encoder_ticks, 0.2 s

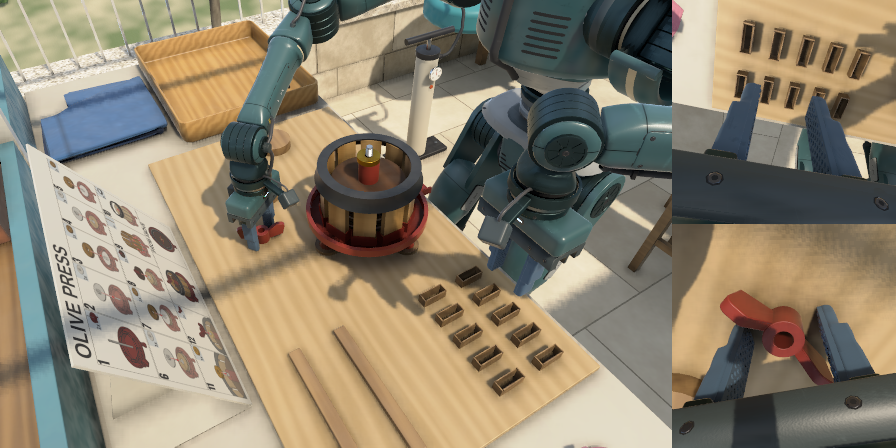R joints 79 11 -103 51 -89 70 -85, 578 -94 26, 0 1 -100, 81 59 1, 49. L joints 115 68 -113 116 -81 87 46, 398 309 224, 0 1 -100, -1 -100 -1, 36. Torso joints 422. Base. Camera 768 524 694, -35 -61 -71, -86 51 -1
2943,2173,872,2630,1038,2850,1084,49,3359,2817,763,3363,1121,3036,2566,36,422,0,0,2048

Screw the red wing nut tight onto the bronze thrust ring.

2943,2173,872,2630,1038,2850,1084,9,3359,2817,763,3363,1121,3036,2566,36,422,0,0,2048
